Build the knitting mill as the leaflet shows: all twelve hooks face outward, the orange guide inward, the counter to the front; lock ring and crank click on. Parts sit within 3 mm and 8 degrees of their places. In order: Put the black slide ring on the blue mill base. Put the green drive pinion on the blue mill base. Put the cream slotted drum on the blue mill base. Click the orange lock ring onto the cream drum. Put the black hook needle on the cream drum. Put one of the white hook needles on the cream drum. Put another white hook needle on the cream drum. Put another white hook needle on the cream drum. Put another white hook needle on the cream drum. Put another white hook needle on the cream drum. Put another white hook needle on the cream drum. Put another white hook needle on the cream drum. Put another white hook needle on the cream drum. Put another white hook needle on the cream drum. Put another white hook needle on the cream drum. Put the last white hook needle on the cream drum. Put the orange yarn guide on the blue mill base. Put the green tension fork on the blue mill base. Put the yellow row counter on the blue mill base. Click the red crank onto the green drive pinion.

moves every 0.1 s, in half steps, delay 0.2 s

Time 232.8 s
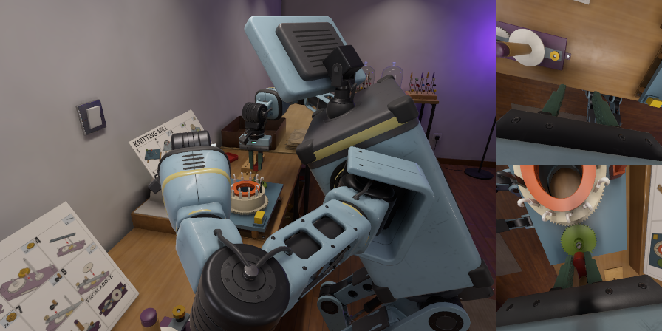C524 R505624512500600501405500531021e557562568 L471609385500600500530500595050e494572313

R496504491
R497506493
R498508496
R498510499
R500510500
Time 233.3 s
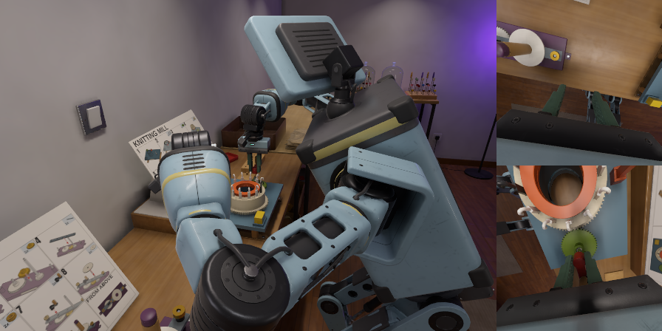C524 R503626510501600500405501531021e555562567 L471609385500600500530500595050e494572313

R500510500
R500510500
R500510500
R500510500
R500510500
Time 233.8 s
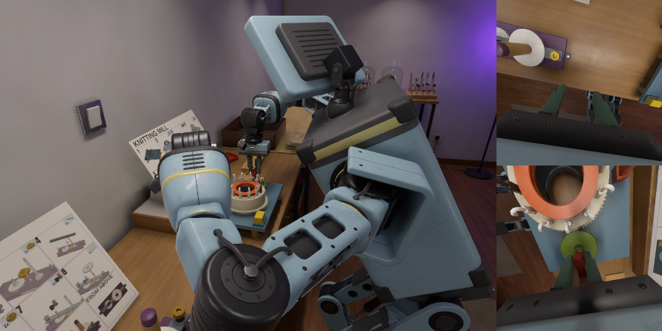C524 R503629510501600500405501531021e554564567 L471609385500600500530500595050e494572313

R500512500
R500512500
R500510500
hold
hold
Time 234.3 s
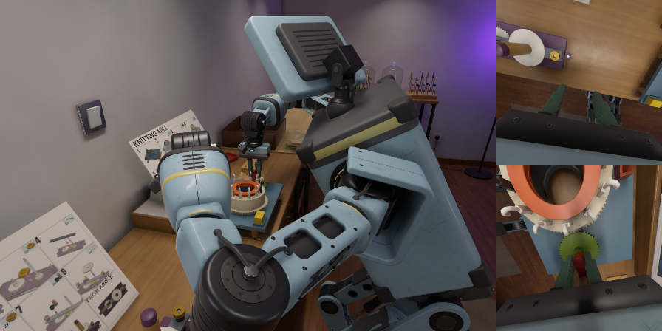C524 R503632510501600500405501531021e553565567 L471609385500600500530500595050e494572313

R500500500
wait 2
R500502500
R500504500
R500506500
R500508500
R502510501
R502512501
R502514501
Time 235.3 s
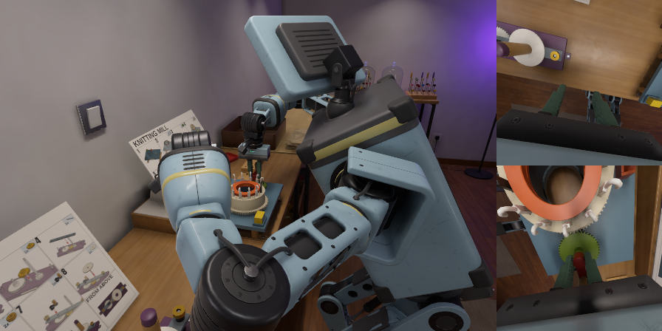C524 R503633510501600501405501531021e553566567 L471609385500600500530500595050e494572313

R502518501
R502520501
R502522501
R499522502
R499524502e495502497
R501526503
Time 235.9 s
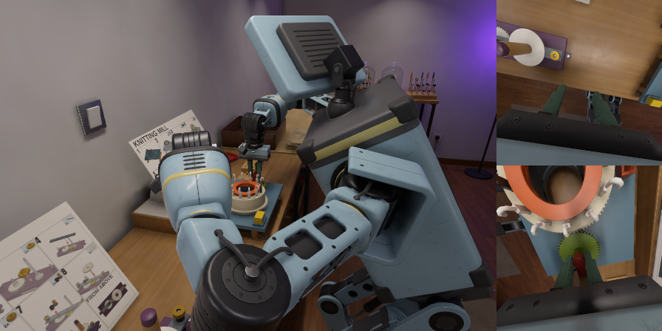C524 R503633510500600501405500531021e553566567 L471609384500600500530500595050e494572313

R501526503
R501528503
hold
hold
R501518503
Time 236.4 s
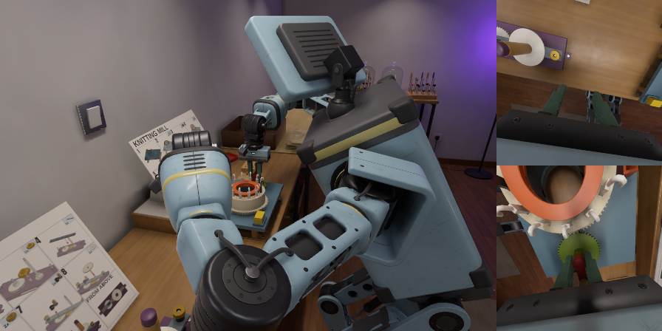C524 R503634510500600501405500531022e553566567 L471609384500600500530500595050e494572313

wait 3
R502506501
R502496501
R502494501500498500500
hold
hold
R502494501500500500500
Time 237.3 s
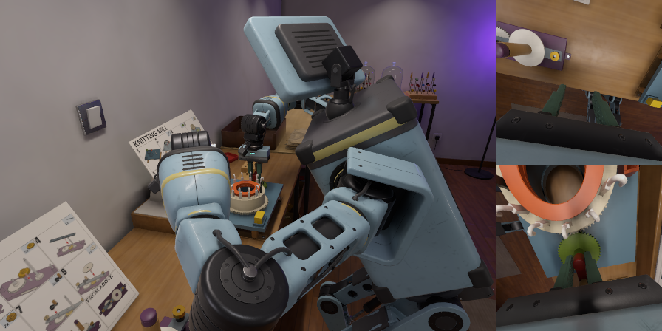C524 R503634510501600500405500531021e553566567 L471609385500600500530500595050e494572313

R500500500
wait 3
R502500501500500500540
R502500501500500500540
R500500500500500500540
R500500500500500500540
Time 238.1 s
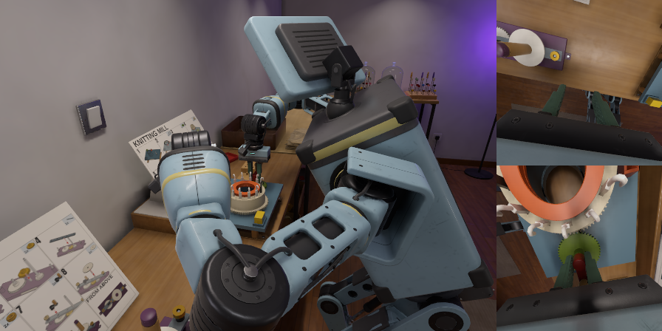C524 R503634510501600500405500531025e553566567 L471609385500600500530500595050e494572313

R500500500500500500536
hold
hold
hold
R500498500
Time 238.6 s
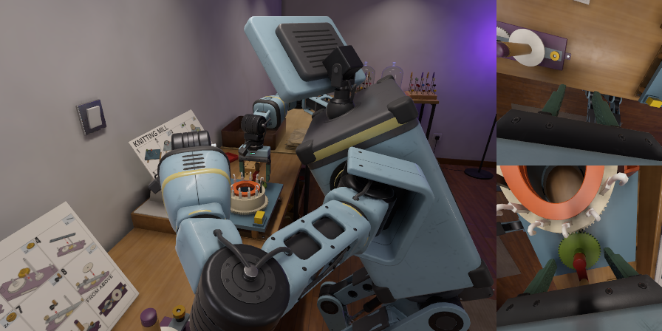C524 R504634510501600500405500531090e553566567 L471609385500600500530500595050e494572313

R500476500
R501446498
R500426481
R499416460e482452477
R498418435e466446464
R500426417e455450455
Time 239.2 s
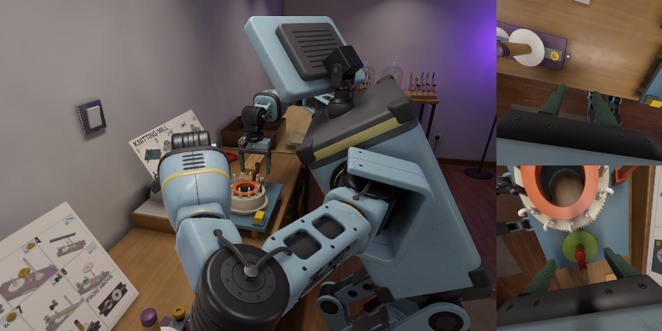C524 R504624509500600500405500531090e554562566 L471609385500600500530500595050e494572313

R502434407e449450445
R499438403e448450437
R500442406e453454435
R501448411e459458434
R501458427e470466446
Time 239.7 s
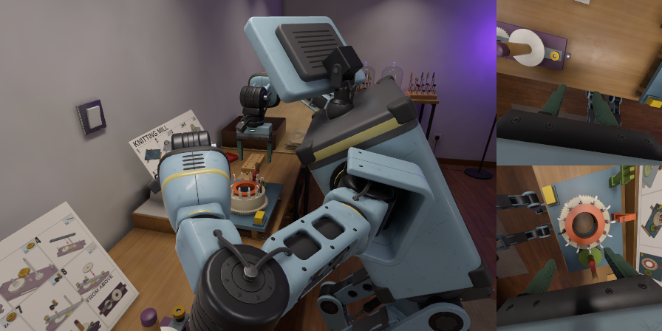C524 R503604487500600501405500531090e542548553 L471609385500600500530500595050e494572313

R499466445497500501500e480474457
R498480468
hold
hold
hold
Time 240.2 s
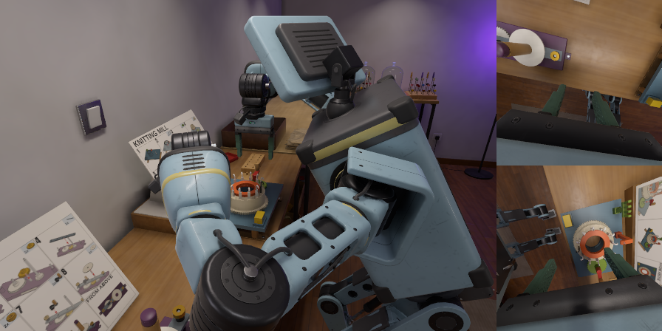C524 R503594469500600500405500531090e534539540 L471609385500600500530500595050e494572313

hold
hold
hold
hold
hold
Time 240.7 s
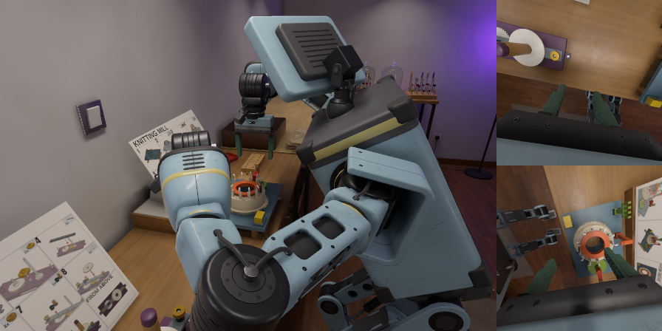C524 R503594469500600500405500531090e534539540 L471609385500600500530500595050e494572313

hold
hold
hold
hold
hold
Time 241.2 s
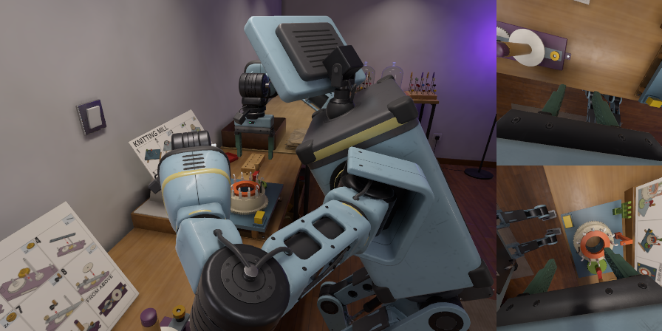C524 R503594469500600500405500531090e534539540 L471609385500600500530500595050e494572313

done
